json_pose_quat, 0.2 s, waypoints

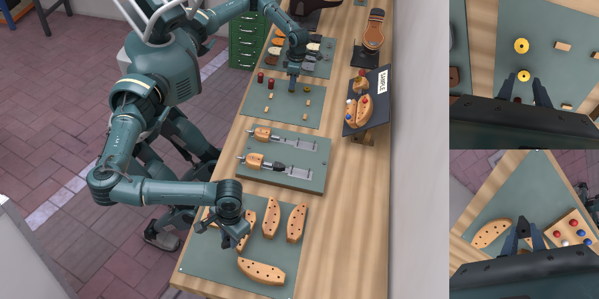R 428 -465 76, 1 -1 -100, -89 46 -1, 25. L 433 307 42, 0 0 -100, 5 -100 0, 37. Base. Camera 605 -991 1058, -23 63 -74, 94 33 -1
{"right": {"position": [0.428, -0.465, 0.076], "rotation": [0.003, -0.518, 0.855, -0.005], "gripper": 0.025}, "left": {"position": [0.433, 0.307, 0.042], "rotation": [0.000, 1.000, 0.026, 0.002], "gripper": 0.037}, "base": [0.000, 0.000, 0.000]}

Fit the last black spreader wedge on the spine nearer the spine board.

{"right": {"position": [0.435, -0.399, 0.086], "rotation": [-0.001, -0.629, 0.777, -0.001], "gripper": 0.015}}
